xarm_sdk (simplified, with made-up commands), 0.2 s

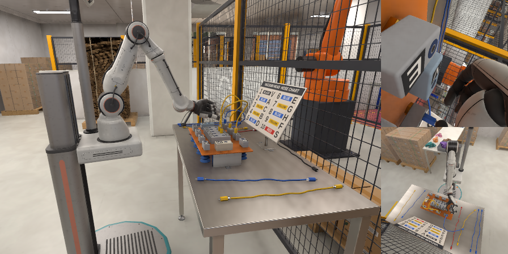R 686 70 1028, 89 -32 -33, 32 94 -6, 17, tips 24 39 154, 25 93 157, 9 62 104, -14 57 92, -31 56 82. Base. Camera 87 -1170 1368, 30 91 -28, 95 -32 -1
arm.set_servo_cartesian([685.9, 69.5, 1028.4, -169.8, 70.2, 170.6])
arm.set_gripper_position(106)
arm.move_thumb(24.2, 39.5, 154.3)
arm.move_index(24.6, 93.4, 156.6)
arm.move_middle(8.8, 62.1, 104.3)
arm.move_ring(-13.9, 56.9, 92.5)
arm.move_little(-30.6, 56.0, 82.5)
base.move(0.0, 0.0, 0.0)

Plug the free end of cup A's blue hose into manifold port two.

arm.set_servo_cartesian([685.1, 66.7, 1039.7, -176.7, 63.4, 168.1])
arm.move_thumb(24.3, 39.6, 154.3)
arm.move_index(24.6, 93.2, 156.6)
arm.move_middle(8.7, 62.1, 105.6)
arm.move_ring(-13.9, 57.0, 93.3)
arm.move_little(-30.1, 55.6, 84.4)
base.move(0.2, -0.1, 0.0)
